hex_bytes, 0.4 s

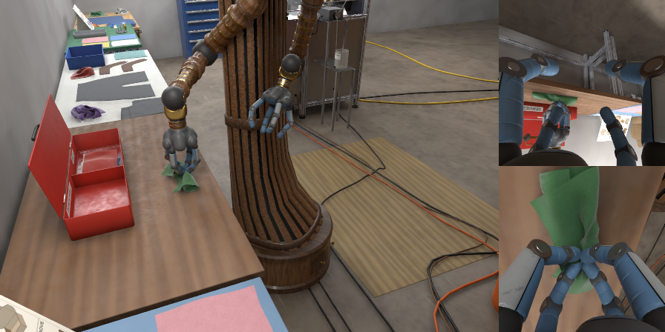R -267 707 1185, 0 100 0, 93 0 -36, 9, tips 0 -16 175, 10 -1 173, 1 13 174, -14 0 175. L 50 640 1379, -38 81 -45, 91 42 -2, 99, tips 0 60 179, 59 0 179, 0 -59 179, -60 0 179. Base. Camera 1599, -2 51 86, 100 3 0

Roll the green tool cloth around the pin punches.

8078037E5800800800FFF8008137FD7E28067F57FD7EE7FF80F8027FA8008008008008008007D8800800800800800800800800800800800800800800800
